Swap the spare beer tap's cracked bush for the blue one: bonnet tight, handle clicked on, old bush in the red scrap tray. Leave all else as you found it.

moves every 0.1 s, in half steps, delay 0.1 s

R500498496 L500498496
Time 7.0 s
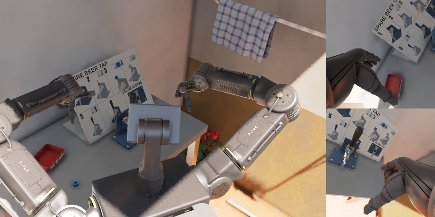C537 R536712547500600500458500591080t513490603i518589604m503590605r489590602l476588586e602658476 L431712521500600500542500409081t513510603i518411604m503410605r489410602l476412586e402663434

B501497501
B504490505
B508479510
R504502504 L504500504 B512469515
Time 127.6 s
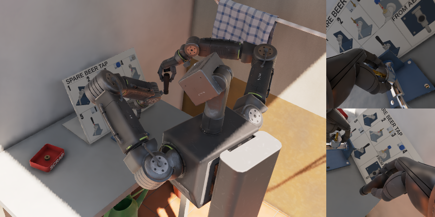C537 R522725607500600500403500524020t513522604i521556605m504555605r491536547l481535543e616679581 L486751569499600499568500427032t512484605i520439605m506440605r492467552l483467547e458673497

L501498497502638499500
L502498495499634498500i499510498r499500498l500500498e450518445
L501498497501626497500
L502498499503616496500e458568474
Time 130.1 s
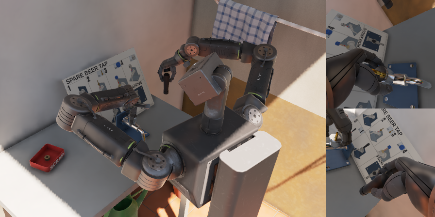C537 R522725608500600500403500524020t513522604i521556605m504555605r491536547l481535543e616679581 L486751569500600499514499401042t513488605i520434605m506434605r492466550l482467545e447683489

L502498499502358504500t500499500r500500503l500500501e598450587
L501498497502356504500r500500504l500500501e627430588
L500498496499356503500l500500501e639438585
L500494496500356504500l500500501e642452574
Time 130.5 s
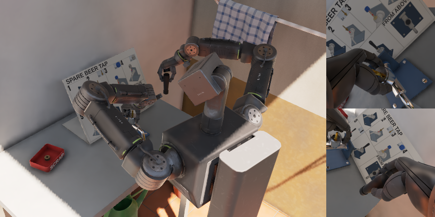C537 R522726608500600500403500524020t513522604i521556605m504555605r491536547l481535543e616679581 L486752569501600500582499443041t513488605i520434605m506434605r492466554l481467547e465674503

L499496494499362503500l501501503e647466565
L502496495501398502500e615480545
hold
hold
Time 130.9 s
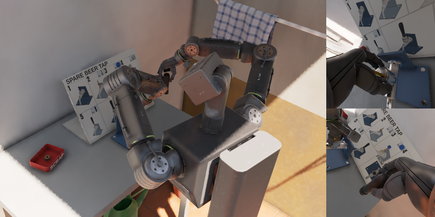C537 R522726608500600500403500524020t513522604i521556605m504555605r491536547l481535543e616679581 L486751569500600501599500511041t513488605i520434605m506434605r492466555l482468550e484669511

hold
L501498497
hold
Li500505500m500505500
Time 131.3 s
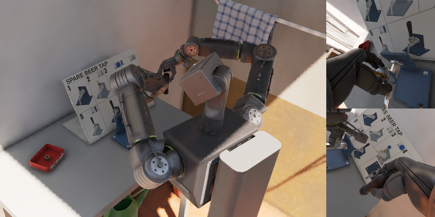C537 R522725607500600500403500524020t513522604i521556605m504555605r491536547l481535543e616679581 L486751569500600500599500516041t513488605i520434605m506434605r492466555l482468550e485669511

L501498497500502500500
L498498496500504500500i500505500m500505500
L498498496500506500500i500505500m500506500
L500500496500518500500t500497500i500501500m500502500e480506496
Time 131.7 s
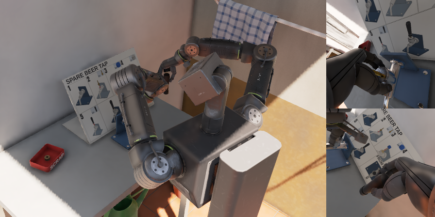C537 R522725608500600500403500524020t513522604i521556605m504555605r491536547l481535543e616679581 L486751569499600500599500514036t513487605i520439605m506439606r492466555l482468550e485669511

L501500497500538500500t500490498i499503499m500504498r500500499l500499499e458508488
L501500497500568500500t501482497i499507498m499506497r500500497l500500498e425518475
L499498498500600500500t501481496i499510498m499509497e408512459
L499498498500624500500t500484497i499509498m500508498l501500498
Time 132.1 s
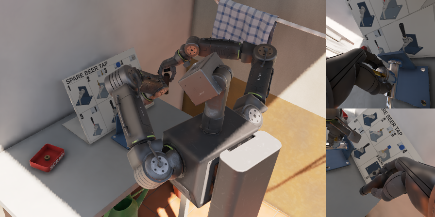C537 R522725608500600500403500524020t513522604i521556605m504555605r491536547l481535543e616679581 L486751569499600500599501488032t513485604i520439605m505440605r492466553l482467549e474670507

L502498499500636500500t501482496i499509498m500508497r500500498l501499498e392516431
L504498498500640500500r500500498e383536422
L501498497499642498500r500500498l500500498
L501498497499640498500t501482496r500500498l500500498
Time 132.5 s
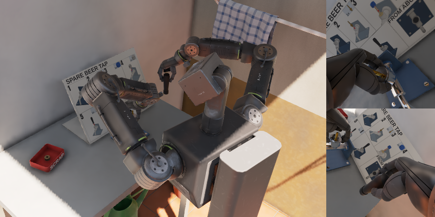C537 R522725607500600500403500524020t513522604i521556605m504555605r491536547l481535543e616679581 L486751569499600499562500422032t513485604i520440605m505440605r492466551l483467546e456674495

L502498495500636500500e436522436
L502500495501630497500t500482496r499500498l500500498
L503498496501622497500
L502498499501614497500e456590480
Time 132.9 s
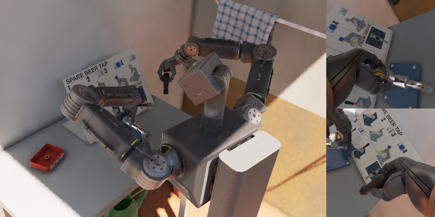C537 R522725608500600500403500524020t513522604i521556605m504555605r491536547l481535543e616679581 L486751569498600498487498401032t512483604i520439605m505439605r492466549l482467544e447678486

L502498499501616497500t501484496i499511497r500499499l500499499e459636494
L501498497501626497500
L500498496503608496500
L502498495503568496500
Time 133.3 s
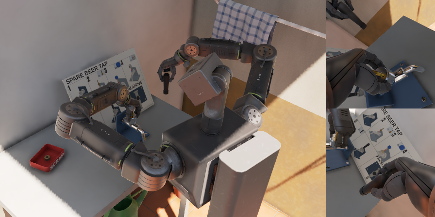C537 R522725608500600500403500524020t513522604i521556605m504555605r491536547l481535543e616679581 L486751569498600499427498431032t513484604i520440605m505440605r492465548l482466543e442699487

L502496495501530497500
hold
Lt499489498i499506499m501505499r500499499l500499500
Lt500487498i499507499m501506499
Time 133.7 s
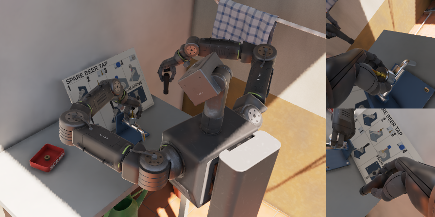C537 R522726608500600500403500524020t513522604i521556605m504555605r491536547l481535543e616679581 L487751569500600500415500448032t512485604i520440605m505440605r492465548l482466543e443701488

Lt500490498i500506499m500505499
L501498497501498502500t500497499i500502499m499502499r500501500l500501500
L501498497501490502500t501500500i500499500m499500500r500501501
L499498498500466500500t501501500m500499500
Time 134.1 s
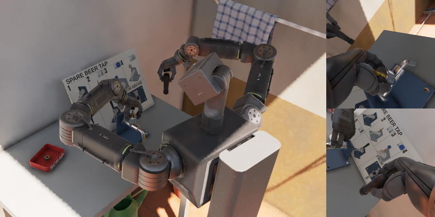C537 R522725608500600500403500524020t513522604i521556605m504555605r491536547l481535543e616679581 L487751569499600500415499447034t512486604i520439605m504440605r492465547l482465543e443701488

L498498496500440500500t501501500i500498500m500498500
L498500496500414500500t501502500i500497500m500497500e495432476
L500498496503396501500t500502500m500498499
L500498496502388499500t500501500e516414496
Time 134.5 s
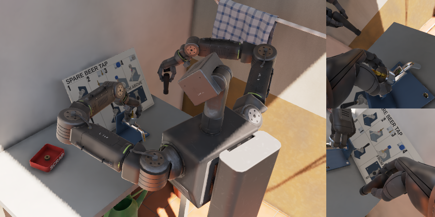C537 R522725608500600500403500524020t513522604i521556605m504555605r491536547l481535543e616679581 L486752569499600499439498420039t513488604i520436605m504437605r492466548l481466543e442691485

L502498495502384499500m500498500r500500502l501500501e519450511
L501496497504380498500t500499500i500499500l501501502
L500496500504370500500
L498496501504364500500m501500500r500500502l500500502e556476566
